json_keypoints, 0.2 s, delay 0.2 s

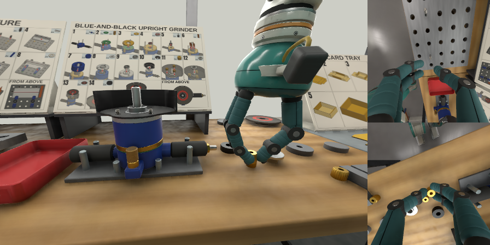R 364 -141 47, 1 4 -100, 31 95 4, 6, tips 0 -10 145, 12 11 146, -12 14 146. L 372 452 195, 0 0 -100, 98 -17 0, 19, tips 0 19 145, 12 -18 146, -12 -18 147. Base. Head -6 16. Camera 190 -10 148, 96 -10 -27, -11 -99 0
{"right": {"points": [362.9, -146.4, 166.6, 359.5, -153.5, 46.2, 367.5, -128.9, 47.3], "thumb": [0.0, -10.4, 145.1], "index": [11.5, 10.8, 146.1], "middle": [-11.5, 14.4, 146.4]}, "left": {"points": [372.0, 452.3, 314.9, 391.7, 449.0, 195.0, 353.2, 455.8, 194.8], "thumb": [0.0, 18.6, 145.1], "index": [11.5, -17.7, 146.5], "middle": [-11.5, -17.7, 146.7]}, "base": [0.0, 0.0, 0.000], "head": [-0.107, 0.276]}

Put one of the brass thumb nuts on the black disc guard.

{"right": {"points": [363.5, -146.1, 175.5, 360.8, -150.5, 55.2, 366.8, -131.5, 56.0], "thumb": [0.0, 4.0, 138.4], "index": [11.5, 0.8, 142.1], "middle": [-11.5, 1.5, 141.4]}, "left": {"points": [372.0, 452.3, 314.8, 391.9, 449.0, 194.9, 353.1, 455.8, 194.7], "thumb": [0.0, 19.5, 145.1], "index": [11.5, -18.5, 146.5], "middle": [-11.5, -17.6, 146.8]}, "base": [0.0, -0.1, 0.000]}
